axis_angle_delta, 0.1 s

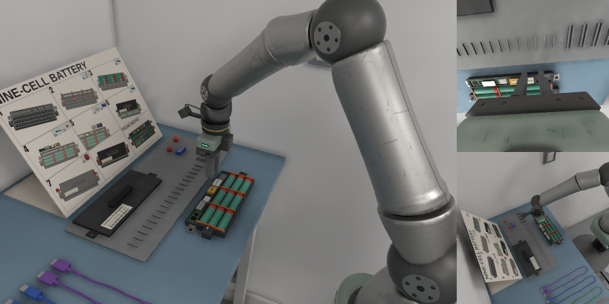R 502 -226 846, 0 0 -100, 0 -100 0, 23. Camera 229 459 1379, 27 -80 -54, -93 -37 8

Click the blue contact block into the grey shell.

position: 4.3 -2.8 0.1; rotation: -0.10 -0.16 0.98 0.5; gripper: 4.8
